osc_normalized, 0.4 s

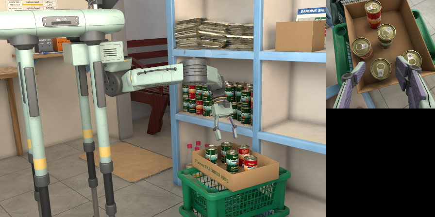R 660 -172 491, -11 -46 -88, -97 23 0, 65. Base. Camera -229 -1435 984, 41 88 -23, 90 -43 -5

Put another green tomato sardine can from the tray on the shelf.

[0.001, 0.007, -0.271, 0.000, 0.000, 0.000, -0.09, 0.000, 0.000, 0.000]
